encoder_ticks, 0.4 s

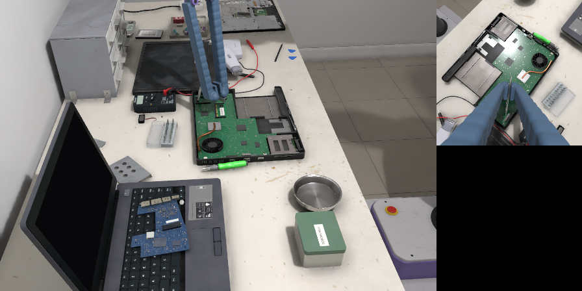R joints 7 63 60 11 67 -135, 887 -34 85, -13 19 -97, 85 53 -1, 2. Torso joints 193. Camera 931 1051 748, -3 -78 -62, -100 6 -2
2129,2765,2725,2173,2806,517,2,193

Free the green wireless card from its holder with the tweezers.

2128,2766,2723,2174,2807,518,0,193
